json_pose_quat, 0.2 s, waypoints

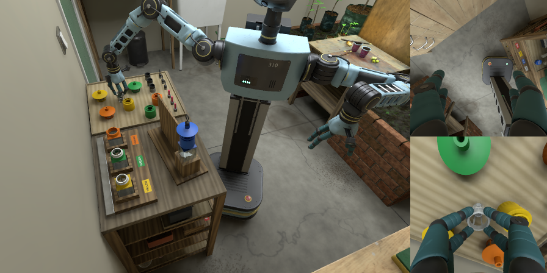R 30 -686 885, 0 1 -100, 46 89 1, 15, tips 19 -16 129, 19 16 130, -19 16 130, -19 -16 130. L 340 278 1069, 0 0 -100, 0 -100 0, 112, tips 19 66 131, 19 -66 131, -19 -66 131, -19 66 131. Base. Camera 984 -88 1708, -67 -9 -74, -19 98 5
{"right": {"position": [0.030, -0.686, 0.885], "rotation": [0.000, 0.239, 0.971, 0.003], "gripper": 0.015, "thumb": [0.019, -0.016, 0.129], "index": [0.019, 0.016, 0.130], "middle": [-0.019, 0.016, 0.130], "ring": [-0.019, -0.016, 0.130]}, "left": {"position": [0.340, 0.278, 1.069], "rotation": [0.001, -1.000, 0.000, 0.001], "gripper": 0.112, "thumb": [0.019, 0.066, 0.131], "index": [0.019, -0.066, 0.131], "middle": [-0.019, -0.066, 0.131], "ring": [-0.019, 0.066, 0.131]}, "base": [0.000, 0.000, 0.000]}

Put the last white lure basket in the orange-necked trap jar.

{"right": {"position": [0.031, -0.686, 0.883], "gripper": 0.000, "thumb": [0.019, 0.011, 0.115], "index": [0.019, -0.023, 0.103], "middle": [-0.019, -0.023, 0.103], "ring": [-0.019, 0.023, 0.103]}, "left": {"position": [0.340, 0.277, 1.069]}}
